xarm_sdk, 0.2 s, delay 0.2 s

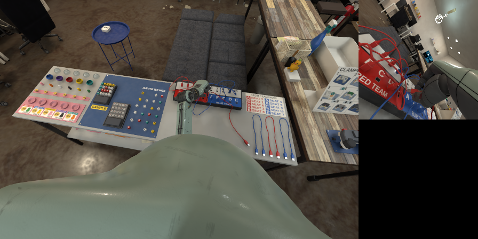R 717 -15 112, 28 -47 -84, 93 -9 35, 0, tips 19 43 149, 21 71 151, 8 54 75, -13 51 67. Base. Camera 93 15 876, 45 11 -88, 23 -97 0
arm.set_servo_cartesian([717.2, -15.4, 111.7, 157.1, 24.3, 74.8])
arm.set_gripper_position(0)
arm.move_thumb(19.3, 43.4, 148.6)
arm.move_index(21.5, 70.8, 150.8)
arm.move_middle(8.2, 54.0, 75.2)
arm.move_ring(-13.3, 51.4, 67.1)
base.move(0.0, 0.0, 0.0)

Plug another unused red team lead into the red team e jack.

arm.set_servo_cartesian([723.3, -10.1, 107.5, 157.3, 29.9, 77.0])
arm.set_gripper_position(2)
arm.move_thumb(20.3, 54.9, 145.4)
arm.move_index(23.6, 57.1, 146.5)
arm.move_middle(8.1, 54.0, 75.6)
arm.move_ring(-13.4, 51.4, 67.0)
